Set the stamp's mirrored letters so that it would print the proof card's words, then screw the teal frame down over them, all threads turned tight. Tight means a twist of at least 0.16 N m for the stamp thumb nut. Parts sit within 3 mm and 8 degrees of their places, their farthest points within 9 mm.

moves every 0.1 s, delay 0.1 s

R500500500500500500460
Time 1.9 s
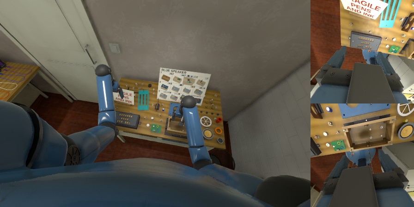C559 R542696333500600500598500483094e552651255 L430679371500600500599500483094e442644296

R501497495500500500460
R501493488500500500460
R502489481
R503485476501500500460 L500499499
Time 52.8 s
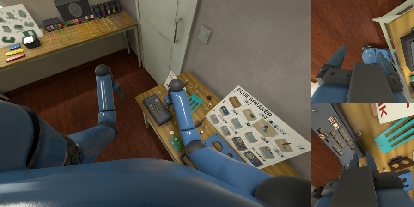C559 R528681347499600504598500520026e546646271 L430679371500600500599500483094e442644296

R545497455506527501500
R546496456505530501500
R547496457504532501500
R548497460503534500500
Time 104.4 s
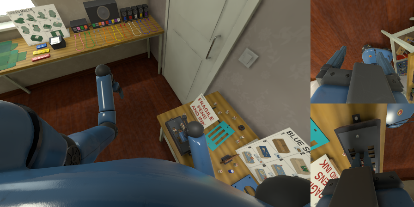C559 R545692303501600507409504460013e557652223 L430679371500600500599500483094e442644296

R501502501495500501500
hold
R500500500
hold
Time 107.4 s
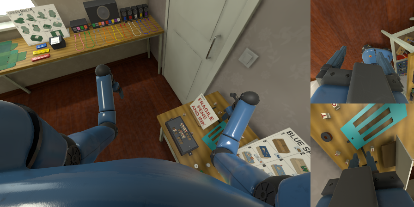C559 R615686335499600500402499479026e574645268 L430679371500600500599500483094e442644296

R508517536501497500500
R504515523501498500500
R502512511
R500508503501499499500
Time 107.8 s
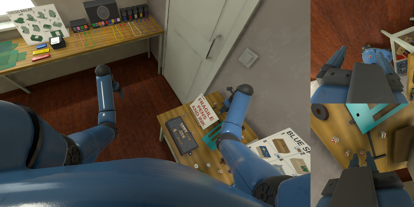C559 R619694350500600499403499474026e580638281 L430679371500600500599500483094e442644295

R500503501
hold
hold
hold
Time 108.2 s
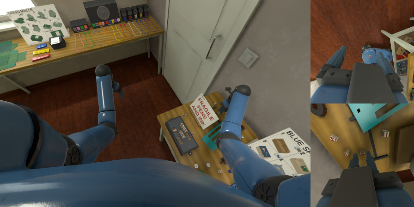C559 R619696351500600500404500474026e579638281 L430679371500600500599500483094e442644296

R499509501
R499517501
R500517501500500501500
R500513500500500501497
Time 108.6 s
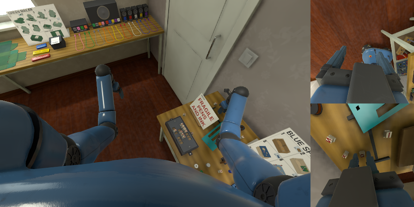C559 R618701351500600500404500474026e579638281 L430679371500600500599500483094e442644296

R500508500
hold
R500500500
R500500500500500500497
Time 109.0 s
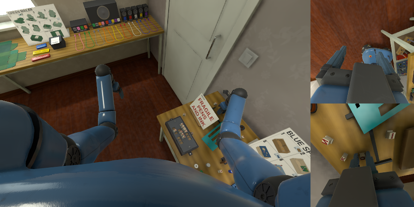C559 R619704351499600500404499474023e580637282 L430679371500600500599500483094e442644296

hold
R500500500500500500497
hold
R500500499500500500497
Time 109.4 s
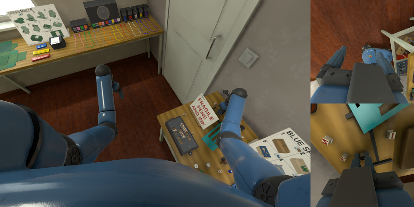C559 R619704351499600500404499474017e580637282 L430679371500600500599500483094e442644296

hold
R500499499500500500497
hold
R500498500
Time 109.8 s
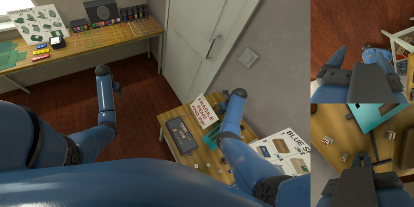C559 R619704351499600500404499474013e580637282 L430679371500600500599500483094e442644296

R500490500
R499480497500498500500
R496474481500488500500
R492471463499478500500
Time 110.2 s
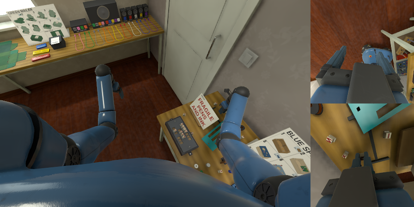C559 R618698349500600500405499470013e579638281 L430679371500600500599500483094e442644296

R488473451498471500500
R486476449498467500500
R485482454499466498500
R483486461501466495500
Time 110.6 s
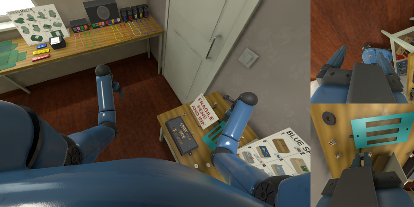C559 R612685327502600499432501427013e570648263 L430679371500600500599500483094e442644296

R480490468502465494500
R478493473501465494500
R477495478500466495500
R475496483499467496500
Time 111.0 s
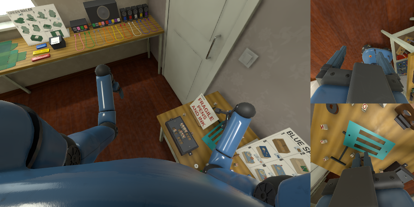C559 R603682315510599505479507403013e560653247 L430679371500600500599500483094e442644296

R475498486498467496500
R475499488497466496500
R474499490497466496500
R472499491496466497500
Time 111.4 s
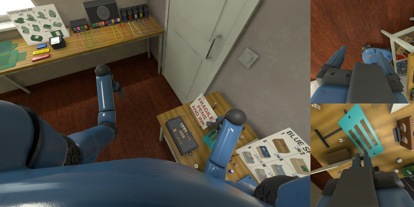C559 R593681310513599507524504403013e556653239 L430679371500600500599500483094e442644296

R472499492496466497500
R472498493497465498500
R471498493497465498500
R470499493496466498500
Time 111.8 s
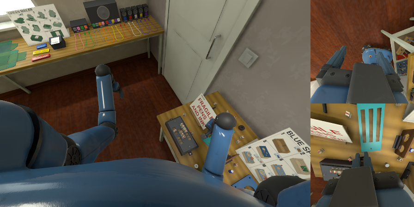C559 R578680306513599510575496434013e553653229 L430679371500600500599500483094e442644296

R467499493496466498500
R465498494497466499500
R461499495498465499500
R458500496498466499500
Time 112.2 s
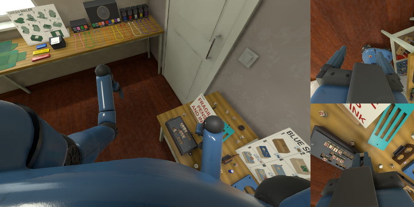C559 R565680304511599511597492475013e554652224 L430679371500600500599500483094e442644296

R455502498499467500500
R454504500500470500500
R458505501501474500500
R465507502501480501500
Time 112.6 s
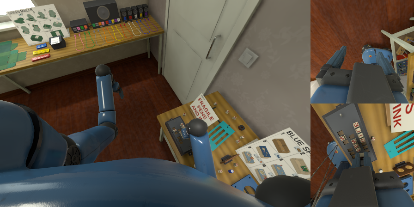C559 R543681303507599515595489528013e559652222 L430679371500600500599500483094e442644296

R477509502501488501500
R489509501500494501500
R496506500500497501500
R499503500
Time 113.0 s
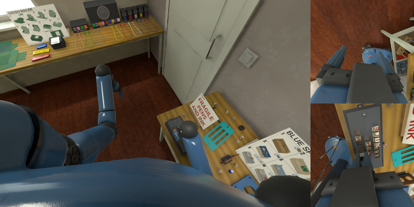C559 R537684303504599516591490540013e560652223 L430679371500600500599500483094e442644296

hold
hold
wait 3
R500508501500501500500
R500514501
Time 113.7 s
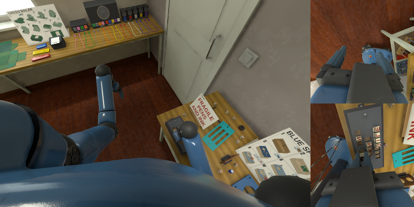C559 R536685303503599516591490541013e560652222 L430679371500600500599500483094e442644296

R500513500
R500509500
R500505500
R500503499
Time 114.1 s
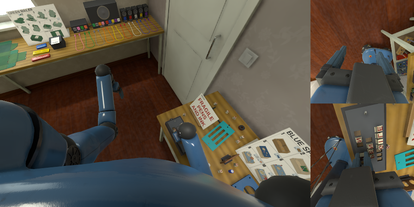C559 R536691304504599516591490540013e560652221 L430679371500600500599500483094e442644296

R500501498
R499501498
R499502500495500501500
R500503501490500502500
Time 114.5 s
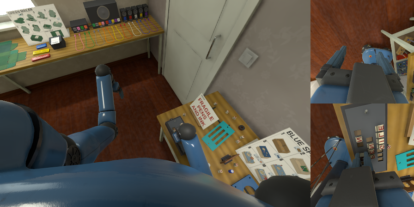C559 R536692303503599516591491540013e560652222 L430679371500600500599500483094e442644296

R501504501489500502500
R501504501491500502500
R500502501495500501500
hold
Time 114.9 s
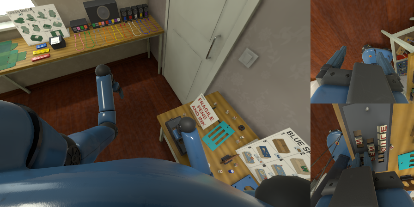C559 R536693304500600502591499541013e557653228 L430679371500600500599500483094e442644296

R500501500500500500500
hold
R500501500500500500507
hold
hold
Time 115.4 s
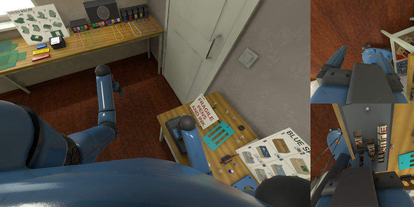C559 R536693304501600500591500541013e557653229 L430679371500600500599500483094e442644296

hold
hold
hold
R501498500 L502500500500500500460
R502490499 L510501498501500500460
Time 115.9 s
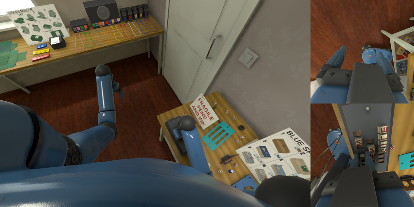C559 R536693304500600500591500541020e557653229 L430679371500600500599500483094e442644296

R507483498501501501500 L521502496502501500460
R524486493501504501500 L536503494502501500460
R542492487501507500506 L548504492501501500460
R551496486501509499500 L553504490500502500465
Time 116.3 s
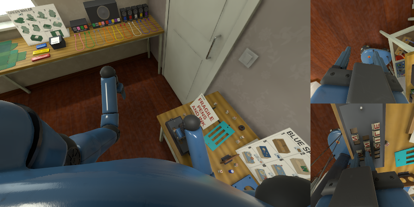C559 R544688302499600501593500537020e557652224 L442680369500600502598500482054e448646291

R554498488500510499500 L553504490499503500500
R555499492500511499500 L553505490
R555500496500512499500 L553505490499502499500
R555501500500513499500 L553504491499503499500
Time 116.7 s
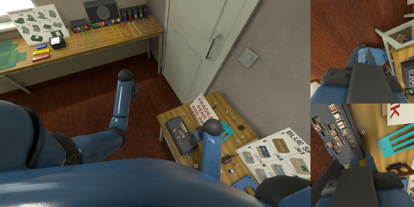C559 R568687297500600502598500522026e551652223 L466682365499600501598501478026e455647289

R555501504500514499500 L553504491499503500500
R555501508500515499500 L554504491499504500500
R555502512500516499500 L554504490500504499500
R553502517499516499500 L553504490500503499500
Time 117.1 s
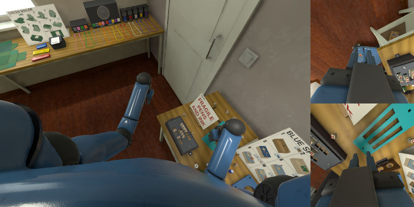C559 R592687300500600502600500500026e553653235 L490684360499600500596501473026e463646289

R550502522498516500500 L552504491500503499500
R548503527498516500500 L553504491500503500500
R546503530499515500500 L553504491500503500500
R544503534500514500500 L553505490500503499500
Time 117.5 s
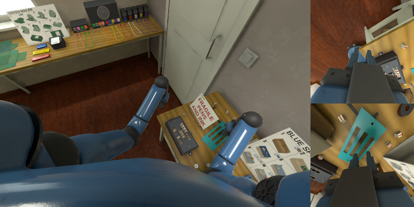C559 R611689308500600500598500478026e563652248 L511686357499600500595501469026e470644290

R541503537500512499500 L553505490500503499500
R538503539500511499500 L553506491
R535504540501510499500 L551507491500502499500
R530505540501508499500 L547509492500502499500
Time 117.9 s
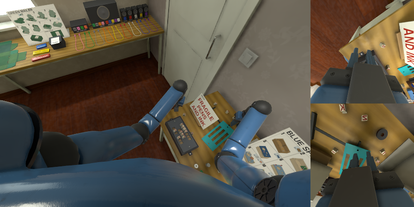C559 R631691326500600499591500458026e582643269 L538689352499600500594501465026e485636294

R524506536501506500500 L541511493
R516508524501504500500 L526512495500501499500
R507510513500502499500 L511512498
R501507505500501499500 L503508499
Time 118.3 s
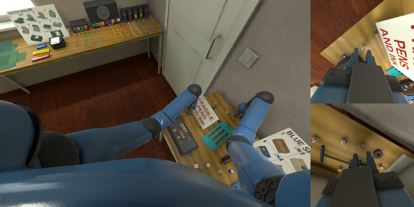C559 R640694339499600500587500451026e589635278 L552694349500600500593500463026e493630296

L500502500
R500500500 L499500500
hold
hold
